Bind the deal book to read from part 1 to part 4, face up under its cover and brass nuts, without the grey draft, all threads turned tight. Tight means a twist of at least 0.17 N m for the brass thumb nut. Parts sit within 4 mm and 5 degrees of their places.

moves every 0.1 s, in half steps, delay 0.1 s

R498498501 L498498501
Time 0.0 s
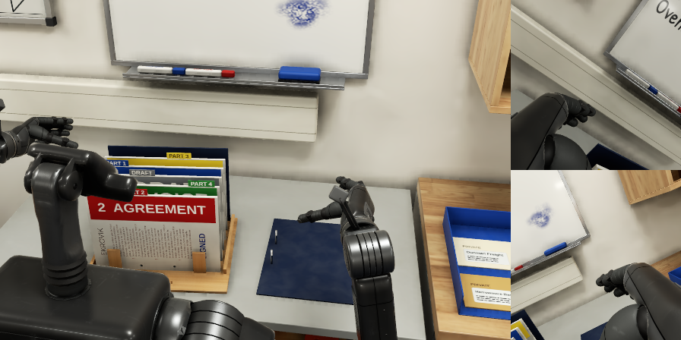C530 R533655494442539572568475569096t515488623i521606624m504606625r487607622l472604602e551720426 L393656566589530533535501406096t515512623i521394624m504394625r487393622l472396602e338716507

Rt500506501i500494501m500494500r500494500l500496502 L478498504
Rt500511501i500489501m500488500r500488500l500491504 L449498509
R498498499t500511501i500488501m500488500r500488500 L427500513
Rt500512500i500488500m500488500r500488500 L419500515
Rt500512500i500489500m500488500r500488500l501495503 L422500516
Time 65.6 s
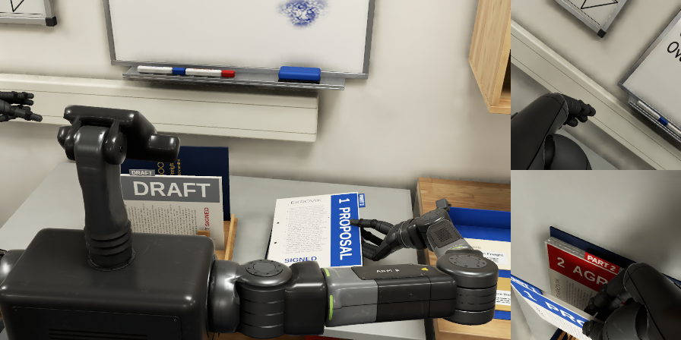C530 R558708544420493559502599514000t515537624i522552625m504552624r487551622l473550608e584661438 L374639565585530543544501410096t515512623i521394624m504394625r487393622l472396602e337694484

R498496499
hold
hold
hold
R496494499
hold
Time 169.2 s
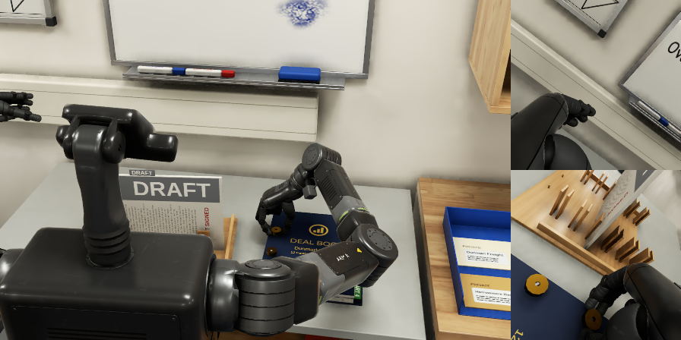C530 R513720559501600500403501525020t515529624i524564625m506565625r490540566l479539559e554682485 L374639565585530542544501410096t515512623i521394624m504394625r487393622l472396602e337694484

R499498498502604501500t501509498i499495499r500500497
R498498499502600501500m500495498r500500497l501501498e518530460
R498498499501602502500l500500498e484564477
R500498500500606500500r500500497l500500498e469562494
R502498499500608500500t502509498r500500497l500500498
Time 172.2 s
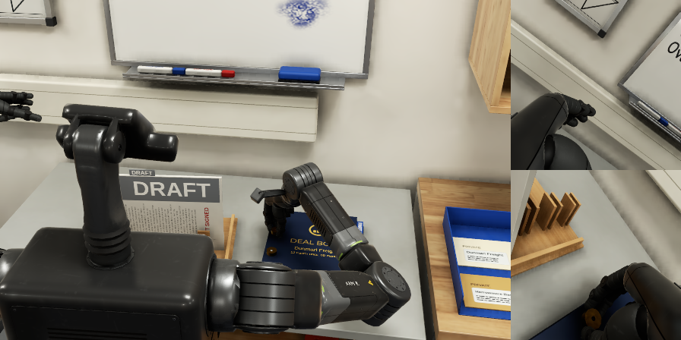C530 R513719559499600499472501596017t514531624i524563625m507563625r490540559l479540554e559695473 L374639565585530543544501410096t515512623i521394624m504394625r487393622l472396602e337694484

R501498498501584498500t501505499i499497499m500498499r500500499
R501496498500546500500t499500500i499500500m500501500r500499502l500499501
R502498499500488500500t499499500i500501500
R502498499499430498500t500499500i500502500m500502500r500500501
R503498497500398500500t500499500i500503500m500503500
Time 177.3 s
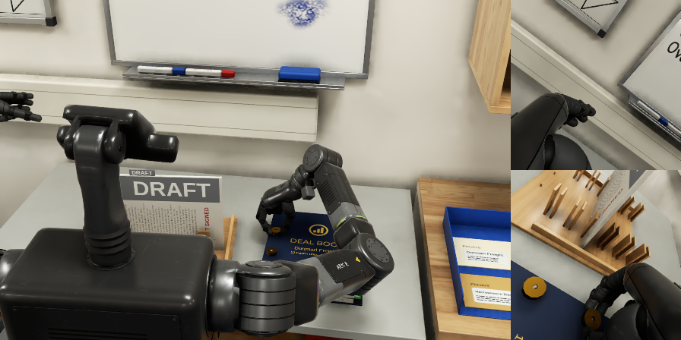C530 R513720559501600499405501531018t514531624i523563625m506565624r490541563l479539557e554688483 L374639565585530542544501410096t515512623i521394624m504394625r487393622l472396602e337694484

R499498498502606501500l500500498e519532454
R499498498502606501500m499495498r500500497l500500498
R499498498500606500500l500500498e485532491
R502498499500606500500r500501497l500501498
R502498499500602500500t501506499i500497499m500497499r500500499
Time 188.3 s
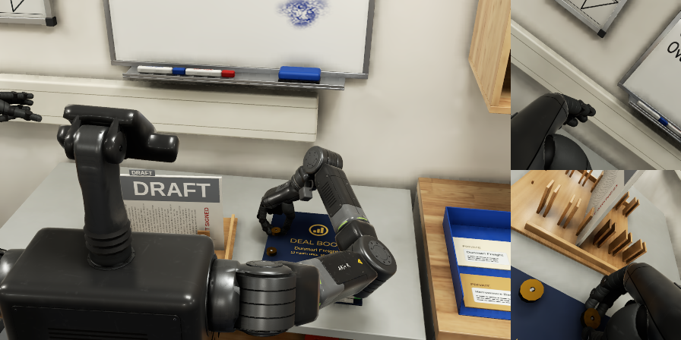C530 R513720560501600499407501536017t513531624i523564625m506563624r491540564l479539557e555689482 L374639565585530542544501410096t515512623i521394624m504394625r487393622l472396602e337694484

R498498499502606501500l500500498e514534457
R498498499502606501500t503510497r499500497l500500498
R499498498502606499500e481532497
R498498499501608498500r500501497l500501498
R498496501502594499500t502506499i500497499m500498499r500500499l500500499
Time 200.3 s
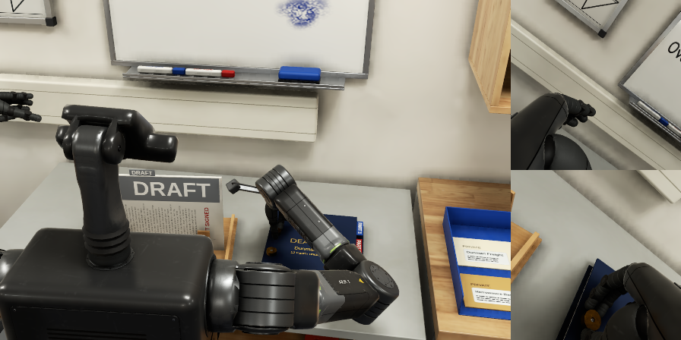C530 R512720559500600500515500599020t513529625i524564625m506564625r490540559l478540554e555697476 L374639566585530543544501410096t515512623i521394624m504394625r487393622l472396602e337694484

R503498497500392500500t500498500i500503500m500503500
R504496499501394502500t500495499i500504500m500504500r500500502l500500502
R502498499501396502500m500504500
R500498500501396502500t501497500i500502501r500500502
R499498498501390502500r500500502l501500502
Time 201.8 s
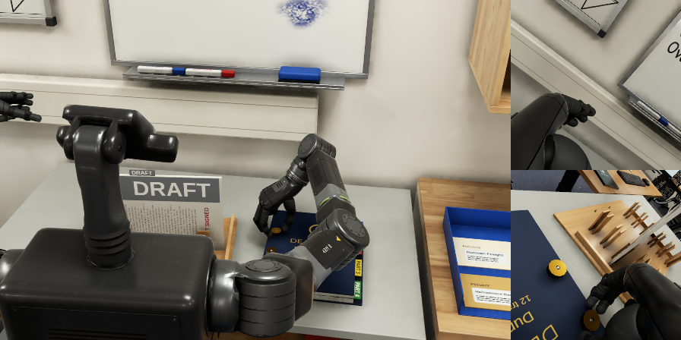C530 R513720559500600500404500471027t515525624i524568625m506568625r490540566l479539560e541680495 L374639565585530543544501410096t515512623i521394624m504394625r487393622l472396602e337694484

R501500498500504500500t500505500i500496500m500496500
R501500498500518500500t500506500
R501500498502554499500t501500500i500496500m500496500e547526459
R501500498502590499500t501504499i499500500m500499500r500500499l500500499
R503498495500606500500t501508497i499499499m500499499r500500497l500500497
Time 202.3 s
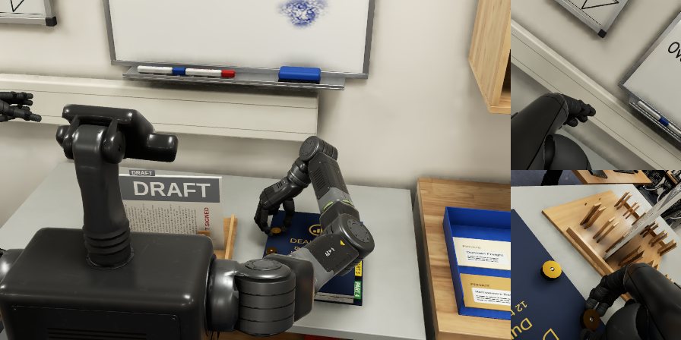C530 R513720560500600500401500489020t515528625i524564625m506564625r490540566l479539560e546683491 L374639566585530542544501410096t515512623i521394624m504394625r487393622l472396602e337694484

R501498498500610500500t501511497i499497499m500497498l501500497
R499498498501610502500t501509498r500500497
R498496499502606501500i499494498m500495498r500500497l501501498e527530452
R499496498502604501500m500495499r500500497l501500498
R500496500501606502500t502509498i499494499r500500497l500500498e493528487
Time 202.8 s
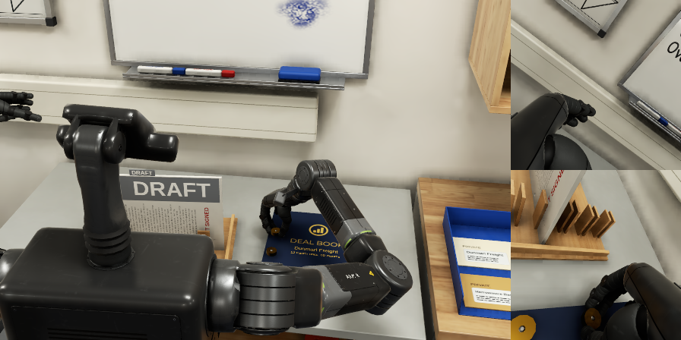C530 R513720559501600500435501576017t514531624i524564625m506563624r490540562l479540556e560692474 L374639565585530543544501410096t515512623i521394624m504394625r487393622l472396602e337694484

R500496500500608500500r500500497l500500498
R500496500500604500500t502508498i499496499m500497499
R500498500502574499500t501503499i500499499m500499499r500500501l501500500
Rt500500499i500501500m500501500l500500501
R501498498498470499500t500499500i500502500m500502500
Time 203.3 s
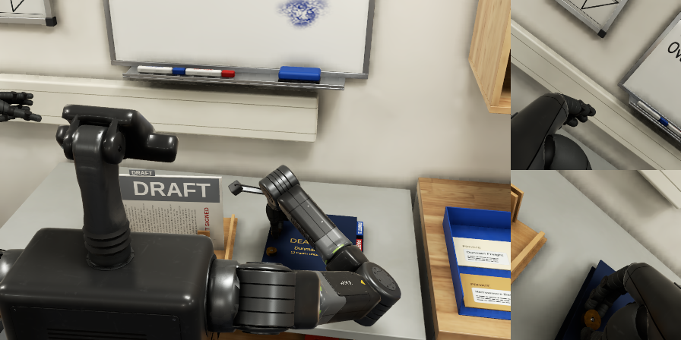C530 R513720559499600501517499599018t514530624i523563625m506562625r490540559l479540554e554698475 L374639565585530543544501410096t515512623i521394624m504394625r487393622l472396602e337694484

R501498498498418499500i500503500m500503500l500500501
R503498497500396500500t501499500i500503500m500503500
R503498497501394502500t500497500i500503500m500503500e526466495
R502498499501394502500i500501500
R502496499501396502500t500497500i500501500m500502500r500500502l500500501
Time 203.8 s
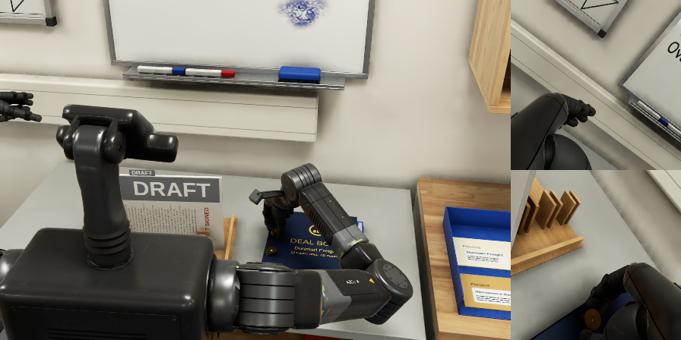C530 R513720559501600500455501589024t515527624i523567625m506567625r490540561l479540555e560693473 L374639565585530543544501410096t515512623i521394624m504394625r487393622l472396602e337694484

R499498498499394502500i500501500m500502500l500500502
R499496498501390502500i500502500r500500502
R499498498500388500500t501505500i500497500m500496500r500501504l500499504
R499498498500386500500t501505500
R499496498501412502500
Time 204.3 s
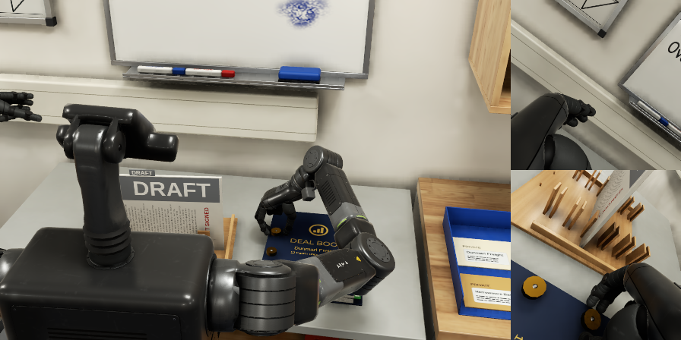C530 R513720560500600500401500511027t515525624i523568625m506568625r491540564l478539558e551686487 L374639566585530543544501410096t515512623i521394624m504394625r487393622l472396602e337694484

Rt500503500i500497500m500496500
R501498498501518498500t499500500i500501500m500501500
R503498497501570496500t499505499i500499500m500499500r500500499l501500499
R503498497499600498500t500509497i500498499m500498499r499500497l501500497
R503498497501610502500t501511497i500496499m500496498e570538422
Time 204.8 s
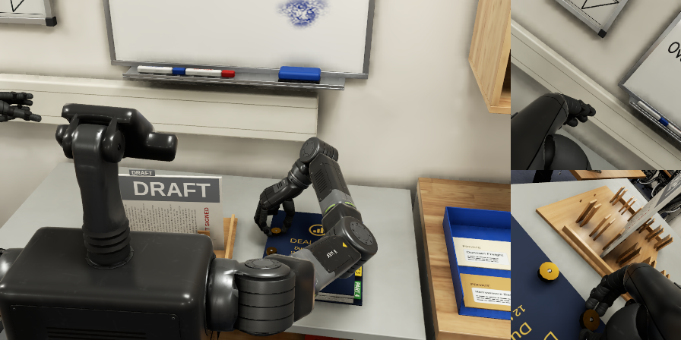C530 R513720560501600500400501495021t515528624i523565625m506564625r491541566l479539560e547684490 L374639565585530542544501410096t515512623i521394624m504394625r487393622l472396602e337694484

R501498498501610502500t502510498i499495499m500495499r500500497l501500497
R499498496500610500500r500500497l501501497
R498498499502606499500e518534458
R498498499502606499500i499494499r500500497l500500498
R499498498502606499500l500500498
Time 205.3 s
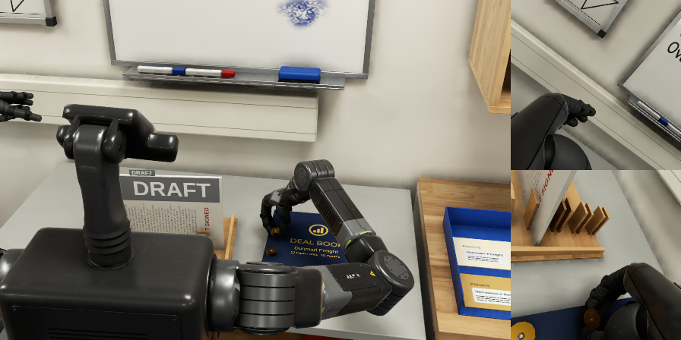C530 R513720559500600499441501581017t514531624i523564625m507562625r490540561l479540555e560692474 L374639565585530543544501410096t515512623i521394624m504394625r487393622l472396602e337694484

R499498498502608499500r500501497l500500498
R500498500502594499500t502506499i500497499m500498499r500500499
R500498500500560500500t500501500i500499500m500499500r500500501l500500501
R500498500499508498500t500499500i500501500m500501500
R500500500499446498500t501499500i500502500m500502500
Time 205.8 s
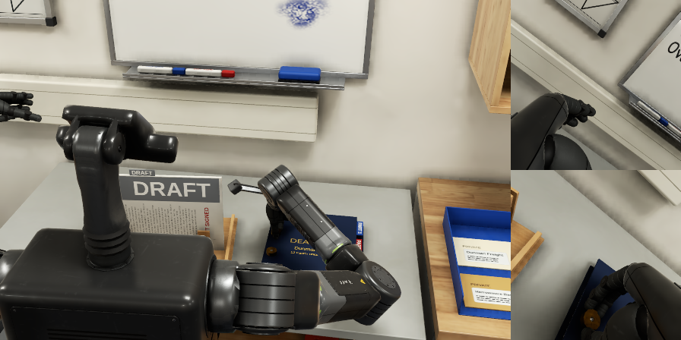C530 R513720559499600500519500598018t513530624i524563625m507563625r490540559l479540553e555697476 L374639565585530543544501410096t515512623i521394624m504394625r487393622l472396602e337694484

R501500498500406500500t501499500i500503500m500503500
R503498497500396500500t501498500i500504500m500503500
R504496499502396501500t500495500i500505500m500505500r500500502l500500502
R502496499501394502500t501496500i500503500r500499503l501499502
R502496499501394502500l501499503
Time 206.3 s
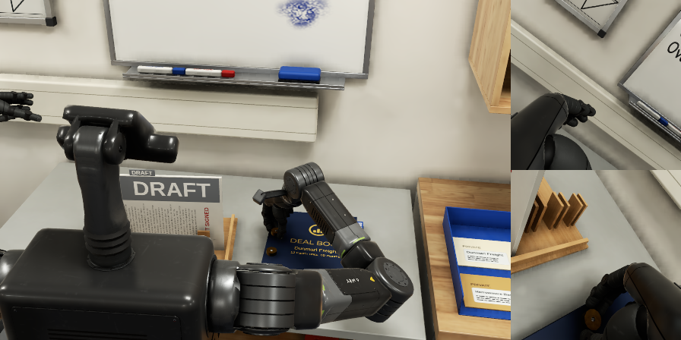C530 R513720559501600499448501586026t514526624i524568625m507567625r490540560l478540555e560693473 L374639565585530543544501410096t515512623i521394624m504394625r487393622l472396602e337694484

R499496498501392502500r500500502
R499498498501388502500t501502500i500498500m500498500r500501504l500500503
R499498498502386501500t501506499r500501503
R499496498502390501500t500501500
R499494498500428500500
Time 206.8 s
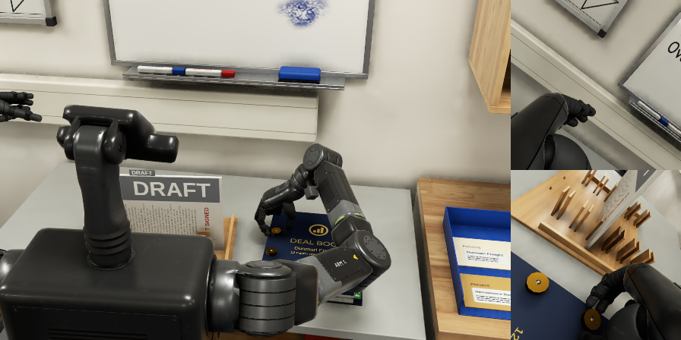C530 R513720560500600500400500503027t515526624i524568625m507568625r490540565l479539559e549685488 L374639565585530543544501410096t515512623i521394624m504394625r487393622l472396602e337694484

R501496498499470498500
hold
hold
R501498498
hold
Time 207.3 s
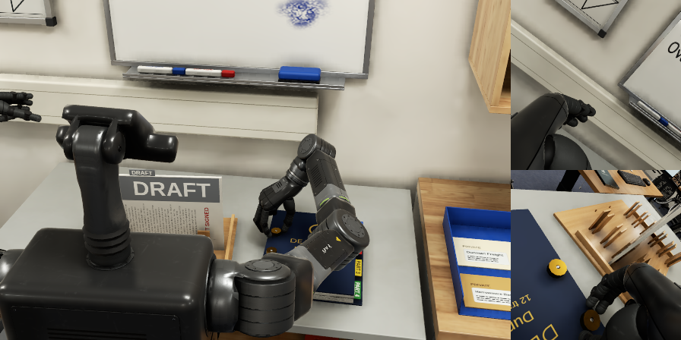C530 R513720559500600500404500471027t515526624i524568625m507568625r490541566l479539559e542680495 L374639565585530543544501410096t515512623i521394624m504394625r487393622l472396602e337694484

R499498498500502500500t500505500i500495500m500495500
R501498498500506500500
R503500497500528500500t500505500i500495500m500495500
R501500498500566500500t500503499i500500499m500500499e555530450
R501500498500596500500t501507498i499499499m500498499r500500498l500501498
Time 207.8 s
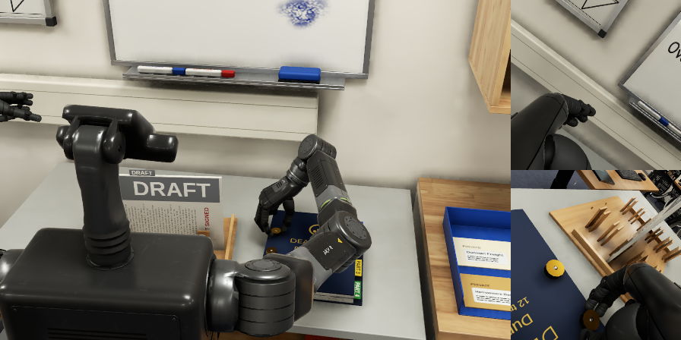C530 R513720560500600500402500479020t515528625i524563625m507563625r490541566l479539559e544682493 L374639566585530543544501410096t515512623i521394624m504394625r487393622l472396602e337694484

R503498497500610500500t502511497i499496499m499496498r500500497l501500497
R501498498502610501500i499495499l501500497
R499498496502608501500i499493498m500495498r499500497l501501497
R497498497501606502500r499500497l500500498e517532456
R499498498500604500500t503509498l500500498
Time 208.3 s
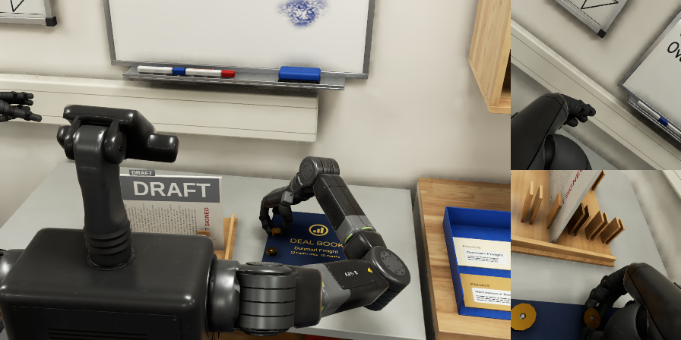C530 R513720559500600500425500567017t514531624i524564625m506562625r490541562l479539556e560690476 L374639565585530542544501410096t515512623i521394624m504394625r487393622l472396602e337694484

R499498498500606500500m500496499r500501497l500500498
R499498498501608498500
R499496498501598498500t502506498i499496499m500497499r500500499
R500496500502562499500t500501500i500499500m500499500r500499501l500500501
R500498500500512500500t500499500i500501500m500501500
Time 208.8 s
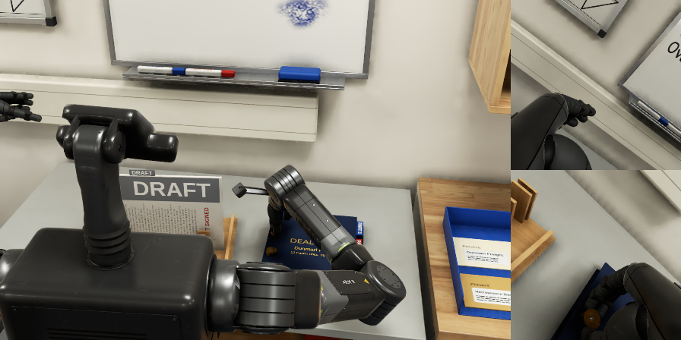C530 R513720559500600500510500599017t514531624i524563625m507562625r490541559l479540553e556697475 L374639565585530543544501410096t515512623i521394624m504394625r487393622l472396602e337694484

R499498498499452498500t500499500i500502500m500502500r500500501
R499498498499410498500t501499500i500503500m500503500
R501498498500394500500t501498500i500503500m500503500
R502498499501394502500t500496500i500503500m500504500
R502496499501396502500t500497500
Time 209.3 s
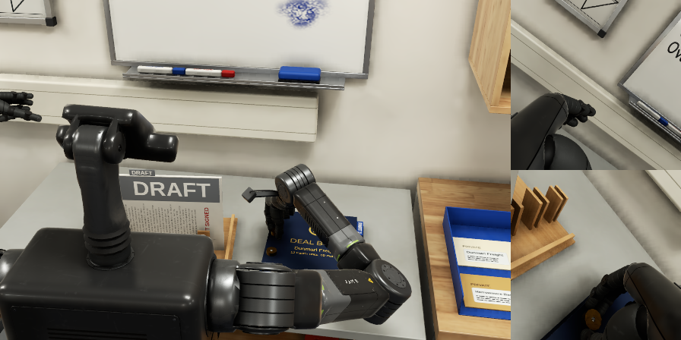C530 R512720559501600499467501594023t514528624i524566625m507566625r490540560l478540554e560694473 L374639565585530543544501410096t515512623i521394624m504394625r487393622l472396602e337694484

R502496499501394502500t500498500r500500502l500500501
R502496499501392502500t501499500i500501500m500501500l501499502
R499498498501390502500t501502500i500499500m500499500r500500506l501499505
R499498498501386502500t501505500i500496500m500496500
R499498498502388499500r500500503
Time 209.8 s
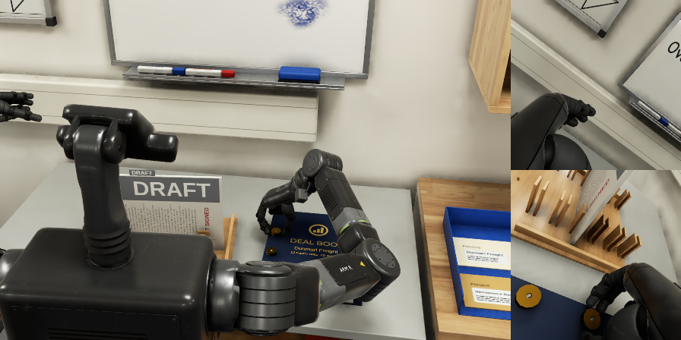C530 R513720560500600499403500526028t514525624i524568625m506569625r490540563l479539557e553687484 L374639565585530543544501410096t515512623i521394624m504394625r487393622l472396602e337694484

R499496498502426499500t501504500i500496500m500495500
R499496496500476500500t500501500i500501500m499500500
R503498495499536498500t500505498i500499499m500499499r500500499l500501499
R503498497499582498500t500510497i499497499m500498498r500500497l500500497
R503498497500604500500t501512497m500496499l501500497e573540425
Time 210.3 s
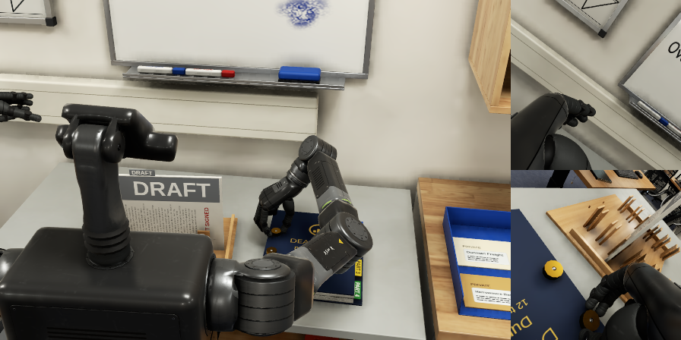C530 R512720560500600500401500484021t515528624i524565625m506564625r490540566l479539559e545682492 L374639566585530542544501410096t515512623i521394624m504394625r487393622l472396602e337694484

R501498498500610500500r500500497l501501497
R499498498500610500500i500495499r500500497l501501497
R498498499502608499500i500494499m500496499r500500497e531530446
R499498498502606499500r500500497l500500498e511534462
R499498498502606499500t503510498m500496499r500500497l500500498
